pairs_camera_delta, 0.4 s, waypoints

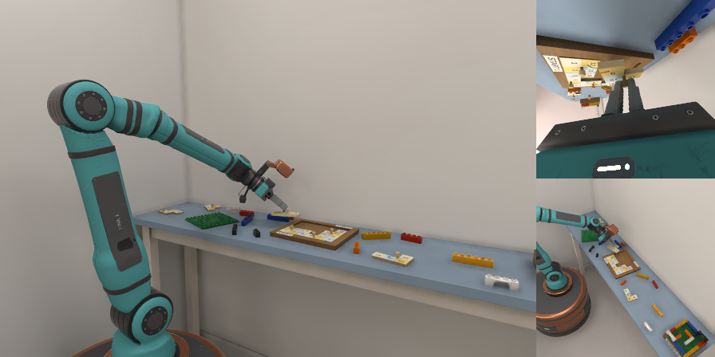R 58 104 1225, 76 64 11, -2 -15 99, 10. Camera 373, 0 -99 -15

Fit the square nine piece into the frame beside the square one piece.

position x=+35 y=+5 z=-28 rotation rx=+0.2 ry=-24.7 rz=-4.3 grip=-10
